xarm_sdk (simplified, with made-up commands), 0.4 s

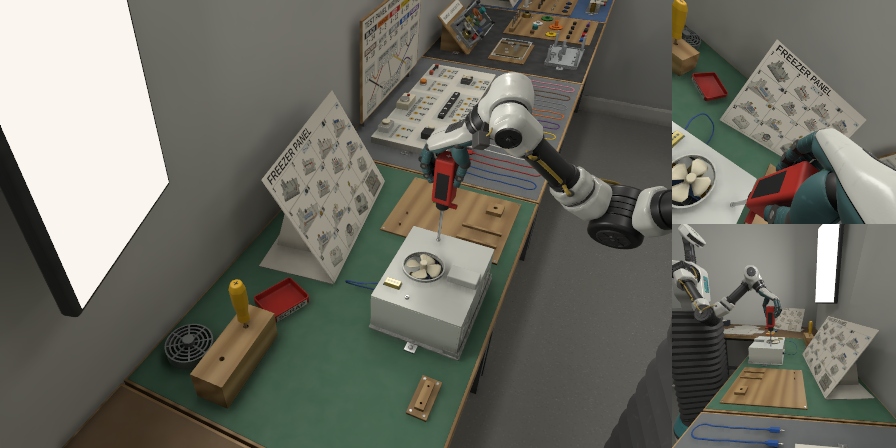R 505 -410 266, -3 -6 -100, 96 -27 -1, 35, tips 15 20 124, 21 70 125, 4 70 125, -12 70 121, -28 67 109. Base. Camera 503 530 927, 18 -74 -64, -98 -21 -3
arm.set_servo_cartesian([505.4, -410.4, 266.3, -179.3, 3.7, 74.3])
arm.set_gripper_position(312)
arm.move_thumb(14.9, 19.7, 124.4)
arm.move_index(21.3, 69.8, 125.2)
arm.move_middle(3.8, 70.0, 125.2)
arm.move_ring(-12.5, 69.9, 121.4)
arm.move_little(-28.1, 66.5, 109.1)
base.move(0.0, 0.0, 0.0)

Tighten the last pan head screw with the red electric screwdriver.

arm.set_servo_cartesian([505.0, -410.4, 261.9, -178.8, 3.7, 74.0])
arm.set_gripper_position(179)
arm.move_thumb(19.7, 69.7, 102.2)
arm.move_index(20.2, 42.1, 114.4)
arm.move_middle(4.2, 55.0, 119.9)
arm.move_ring(-12.5, 64.5, 120.3)
arm.move_little(-28.0, 66.4, 109.1)
base.move(-0.2, 0.0, 0.0)
